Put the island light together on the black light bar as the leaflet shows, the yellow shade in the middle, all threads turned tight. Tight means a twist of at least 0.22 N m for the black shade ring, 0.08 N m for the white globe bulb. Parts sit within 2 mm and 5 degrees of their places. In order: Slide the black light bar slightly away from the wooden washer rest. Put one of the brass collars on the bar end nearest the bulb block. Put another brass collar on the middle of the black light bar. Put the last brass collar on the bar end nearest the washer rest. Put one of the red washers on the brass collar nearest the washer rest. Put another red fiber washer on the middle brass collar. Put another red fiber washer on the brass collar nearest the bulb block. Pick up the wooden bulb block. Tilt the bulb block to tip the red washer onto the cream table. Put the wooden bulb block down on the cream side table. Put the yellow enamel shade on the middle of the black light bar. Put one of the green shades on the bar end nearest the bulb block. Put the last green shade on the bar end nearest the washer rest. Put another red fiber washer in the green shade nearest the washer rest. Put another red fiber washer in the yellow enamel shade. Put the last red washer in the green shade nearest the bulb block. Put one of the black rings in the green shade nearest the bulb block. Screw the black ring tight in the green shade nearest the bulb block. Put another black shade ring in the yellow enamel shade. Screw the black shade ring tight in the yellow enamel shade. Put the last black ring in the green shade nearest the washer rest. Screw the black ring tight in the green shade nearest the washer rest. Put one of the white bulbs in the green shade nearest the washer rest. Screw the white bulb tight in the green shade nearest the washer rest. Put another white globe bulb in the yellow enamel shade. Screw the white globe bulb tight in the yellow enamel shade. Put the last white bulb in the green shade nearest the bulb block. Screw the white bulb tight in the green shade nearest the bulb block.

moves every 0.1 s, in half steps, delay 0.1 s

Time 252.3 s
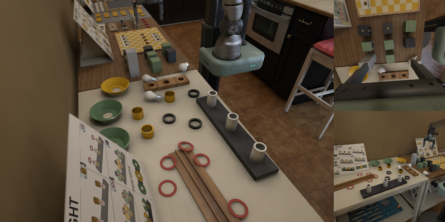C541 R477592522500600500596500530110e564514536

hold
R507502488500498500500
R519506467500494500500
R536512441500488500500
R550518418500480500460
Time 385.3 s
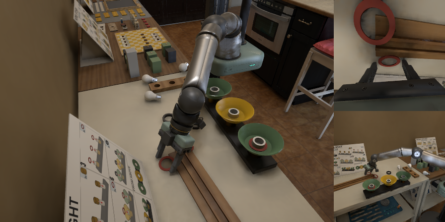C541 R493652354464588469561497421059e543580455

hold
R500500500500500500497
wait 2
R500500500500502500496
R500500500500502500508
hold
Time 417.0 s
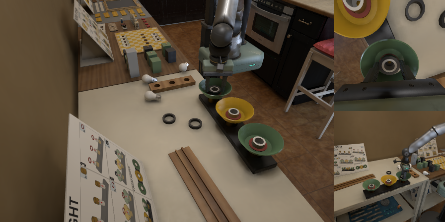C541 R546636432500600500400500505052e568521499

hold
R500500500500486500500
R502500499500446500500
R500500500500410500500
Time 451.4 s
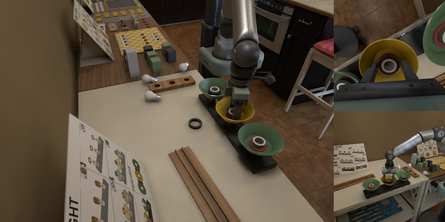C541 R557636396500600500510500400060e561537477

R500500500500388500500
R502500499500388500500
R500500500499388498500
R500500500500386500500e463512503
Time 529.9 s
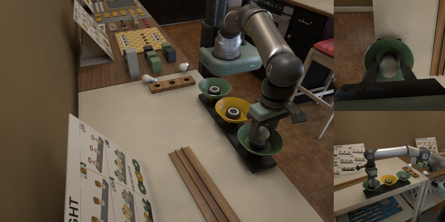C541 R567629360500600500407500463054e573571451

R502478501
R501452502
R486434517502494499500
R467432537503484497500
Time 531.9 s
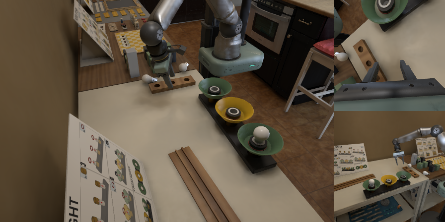C541 R497628444530593521492524403054e529538499

R415516597497468482500e446522542
R416518595497470482500e448526537
R418518594495472485500e452528536
R420516594496474487500e454530535
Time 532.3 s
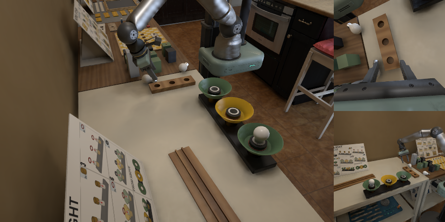C541 R478631465537590525518520404054e518544508

R437522574496478489500
R461534543497484490500
R483532520500490494500
hold
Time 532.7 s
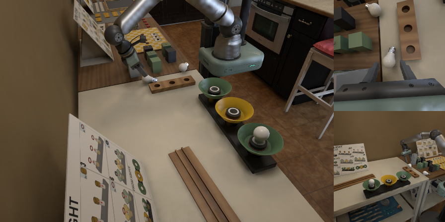C541 R469637477540587528532516406054e511550511

hold
hold
hold
R506514505494498514500
R509528508489496526500
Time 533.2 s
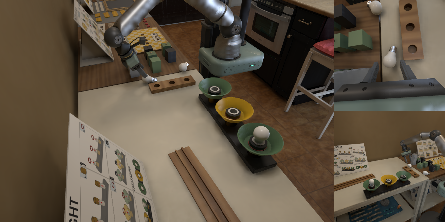C541 R469638477538588528532516407054e512548512

R509536510491498519500
R505546511
R505540509
R504526505
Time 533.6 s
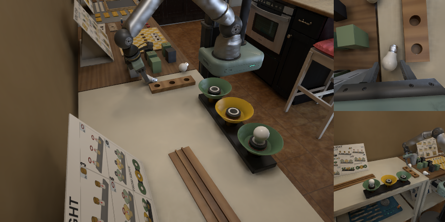C541 R471647479528593524531515406054e514545513

R501514502
hold
hold
R500500500500500500485
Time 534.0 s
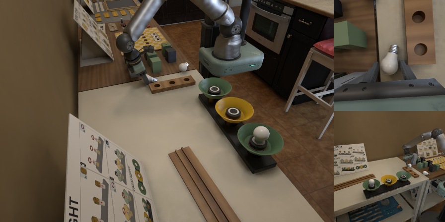C541 R471650480528593524531515406054e513546513

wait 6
R500500500500500500495
hold
hold
R500476500
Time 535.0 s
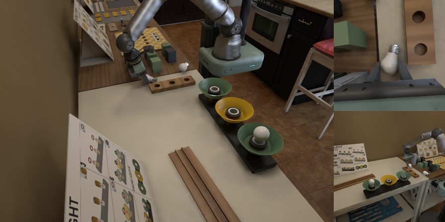C541 R471650480528593524531515406042e513546513

R502448499e514478512
R505424496e523470514
R511416488e530468508
R537440464e533474492
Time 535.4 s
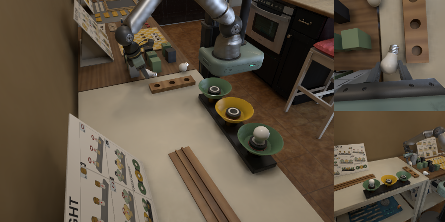C541 R472637479528593524531515406042e519540516

R565474438e531482478
R580500421e526490469
R584514420e522496462
R586520417e519500459
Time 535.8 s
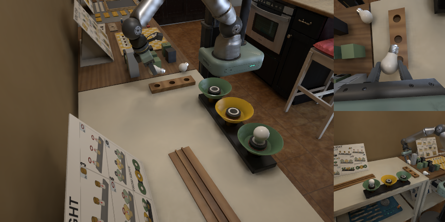C541 R486632465528593524531515406042e525537509

R584522420500500500500e517506459
R576534429e510514457
R565544438e502518460
R538546461
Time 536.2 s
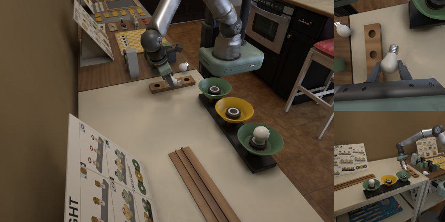C541 R504639448528593525531516406042e527539500

R516546485
R503536497
R500524500
R498516501
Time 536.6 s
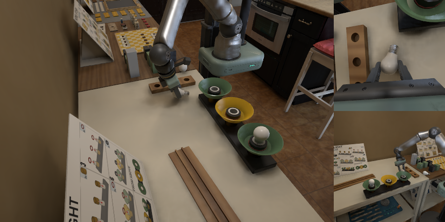C541 R508648444528593525531515406042e525543496

R500510500
R500506500
hold
hold
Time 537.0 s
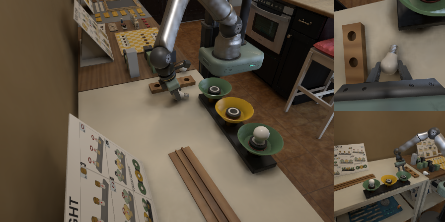C541 R508650444528593524531515406042e525543496

R500500500500500500513
hold
hold
hold
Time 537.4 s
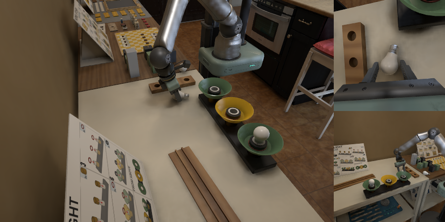C541 R508650444528593524531515406055e525543496

R500488500
R500468500
R500452500498506492500
R498446499494520479500
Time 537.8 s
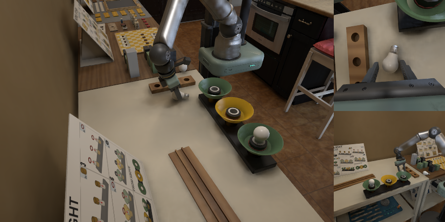C541 R508643444530592523530514406055e526541498

R493458498491532465500
R493480498489540451500
R491498499491538450500e435548533
R487506500495528462500e445546525
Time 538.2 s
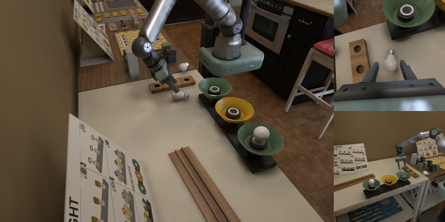C541 R506638444562579505506501400055e516547505

R490506501497518478500e467532514
R496504501499508490500
hold
hold
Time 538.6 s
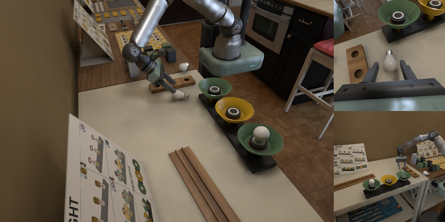C541 R505639444570572498498500400055e511551507

R508518500
R515536500
R516544499
R516544499
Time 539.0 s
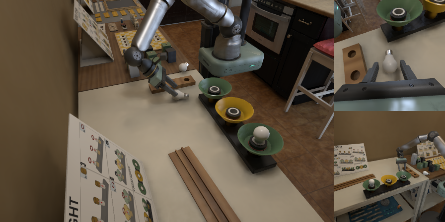C541 R507645444570572498498500400055e511553506

R515534500
R510522499
R504512501
hold
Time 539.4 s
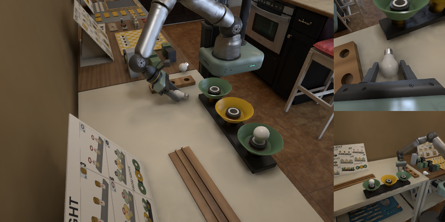C541 R510651444570572498498500400055e510555505

R500500500
R500500500501500502484
hold
hold
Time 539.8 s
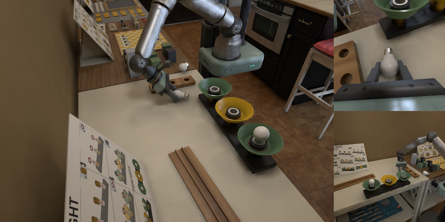C541 R510651444569572499498500400043e510554505

R500500500500500500493
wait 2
R500476500496498499500
R499450498492494500500
R499426498476484505500e518460530
R502412493461472508500e520452544
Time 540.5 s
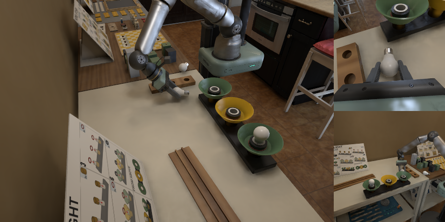C541 R510643443569573497502495400043e513549508

R509410489449462511500e526450544
R518418478444456515500e529456541
R528432468441452518500e526464536
R538446461441450520500e523470528
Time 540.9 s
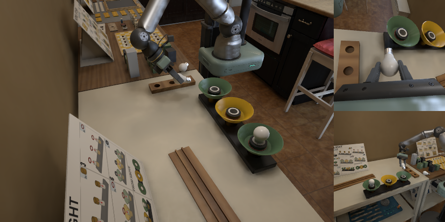C541 R512624440563577487533458415043e519539517

R548462452442450524500e520476519
R554476444443450526500
R560486438446450527500
R567494433447448531500
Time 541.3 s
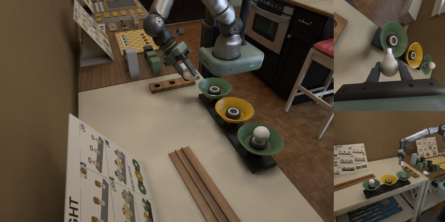C541 R523617428555580476569440460043e523535520

R571498430449448532500
R572498428450450534500
R576498427452450536500e501506477
R578498426455450537500
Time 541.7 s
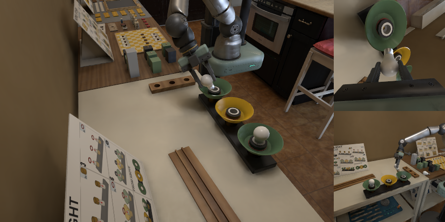C541 R540616412546581464589456514043e524535516

R577500424459452538500
R573502430463456536500
R550514451471466530500
R523528474481476520500
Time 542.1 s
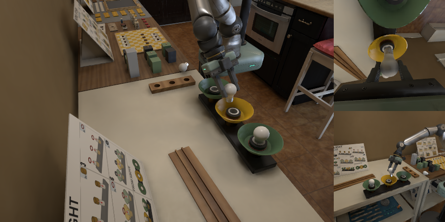C541 R556616397538581455583491554043e527536506

R508522491490488509500
R501508498
hold
hold
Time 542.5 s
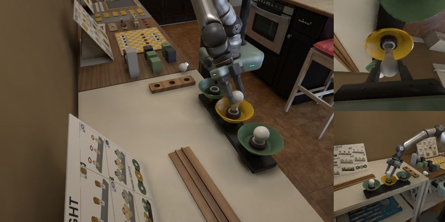C541 R558620394536580453579500561043e526538505

hold
hold
R501502502
R501506504
R501510504
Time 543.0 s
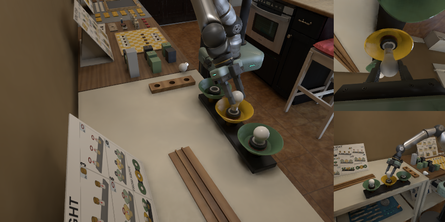C541 R558621395536581453579500561043e526538505

R499510502
R501510502
R501512502
R500512500
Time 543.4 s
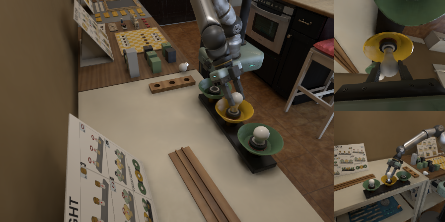C541 R558623395536581453579500561043e525538504

R500512500
R500512500
R500510500
R500506500
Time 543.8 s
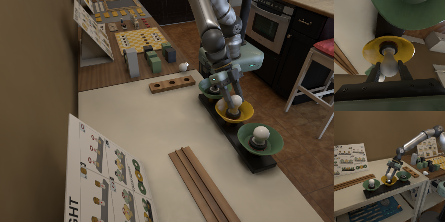C541 R558626395536581453579500561043e525539503

R500502500500500500504
hold
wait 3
R500502500501500502521
hold
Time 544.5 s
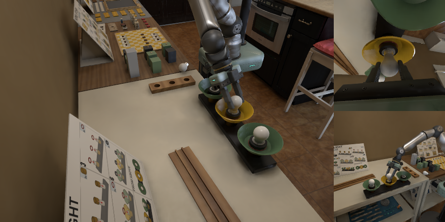C541 R558626395536581453579500561058e525539503

hold
hold
R498500501501496502500
R498500501502484514500
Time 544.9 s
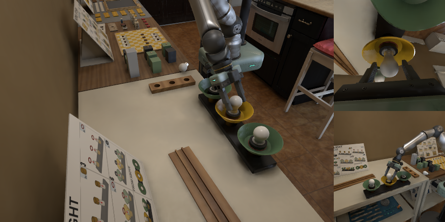C541 R558626395536581454578501562064e525539503

R499502502504472526500
R501502502504462534500
R499500502507454536500
R497500503509450537500
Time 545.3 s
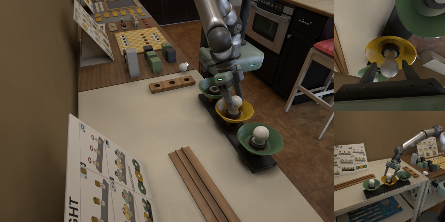C541 R558626396527590466556514582064e530538498

R497502503511448536500
R499502502515446535500
R497502503516446533500
R497500503516446526500
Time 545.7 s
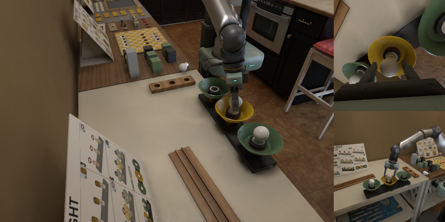C541 R557627396512598484513514598064e534540490

R499500502517450522500e507524462
R499500502517456520500
R498500501515466514500
R500500500508482506500
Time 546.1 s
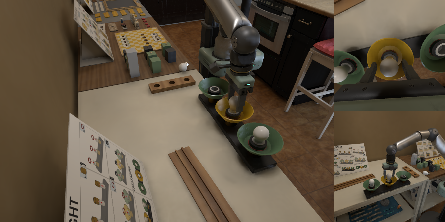C541 R556626397501600499478501598064e536545483

hold
hold
hold
R500500500500500500476
hold
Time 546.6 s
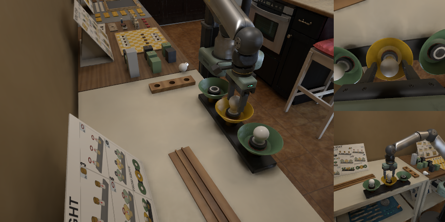C541 R556626397500600500476500597064e537545482

hold
hold
R500500500500514500500
R500500500500554500495
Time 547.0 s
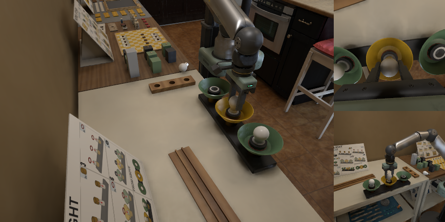C541 R556626397500600500480500598043e537545482

R500500500500590500500
R501502502500602500500e527482500
R501502502500604500500
R501502502502606499500
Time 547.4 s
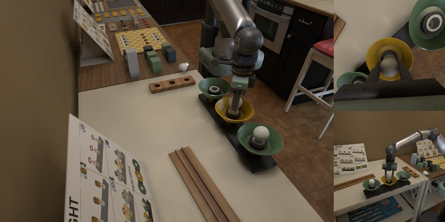C541 R556627397500600499552500585043e543540483

R501502502502604501500
R502502501502604501500e528490496
R502502499500604500500
R502502499500604500500
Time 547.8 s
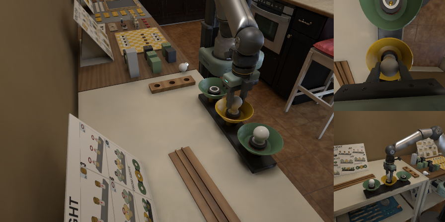C541 R557627397500600500598500521043e550537482

R502502499500606500500
R502502499500604500500
R502502499500604500500e522494497
R502502499500604500500
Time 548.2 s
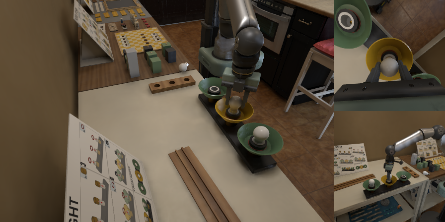C541 R557627397500600500582500443043e556535481

R502502499499604498500
R502502499499604498500
R501502498500606500500
R501502498500604500500e522496497
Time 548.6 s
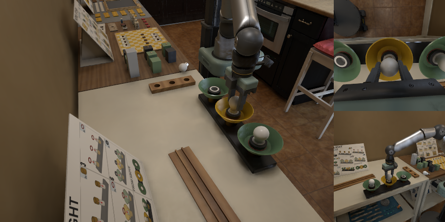C541 R557627397500600500515500401043e563534480

R501502498500604500500
R499502498500604500500
R499502498500604500500
R499502498500604500500e520498498
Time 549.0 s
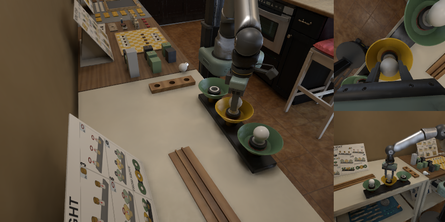C541 R557627397501600500438500421043e568534479

R499502498500604500500
R499502498500604500500
R499502498500592500500
R499500498500552500500
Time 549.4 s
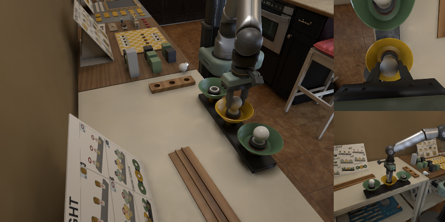C541 R557627397500600500401500486043e573533479

hold
hold
R500500500500500500511
hold
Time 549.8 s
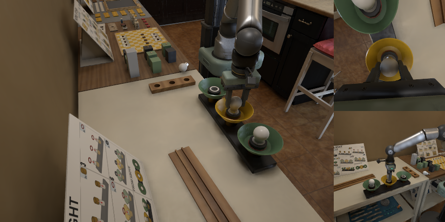C541 R557627397500600500400500493053e574533479

R500500500500496500500
R500500500500466500500
R500500500500424500500
R498500499500400500500e470502505
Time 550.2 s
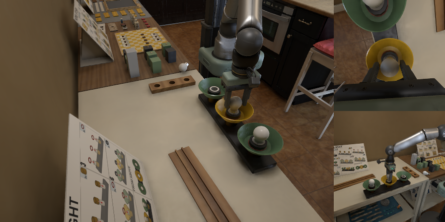C541 R557627397500600500406500465054e572533479

R500500500500394500500
R500502500500392500500
R502500499500394500500
R500500500500394500500e470504505
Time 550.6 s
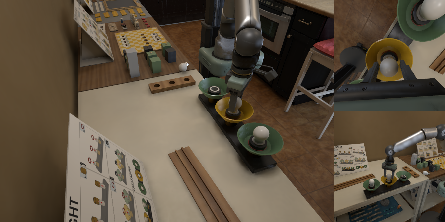C541 R557627397500600500462500407054e566534480

R501500502500394500500
R501500502500394500500
R502500499500394500500
R500500500500394500500
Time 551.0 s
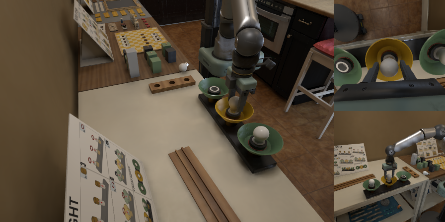C541 R557627397500600500543500410054e560535481

R500500500500394500500e468506504
R501500502500394500500
R498502501500394500500
R500500500500394500500
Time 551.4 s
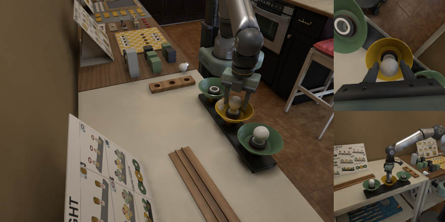C541 R557627397500600500595500470054e554536481

R500500500500394500500
R500500500500394500500e467514502
R498500501500394500500
R498500501500396500500
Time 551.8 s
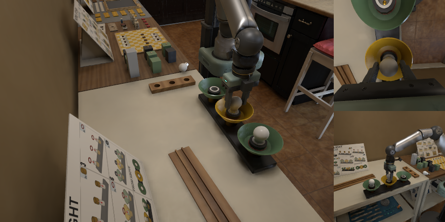C541 R556627397500600500587500550054e547539482

R500500500500394500500
R500500500501394502500e466518500
R500500500500394500500
R499500498500394500500
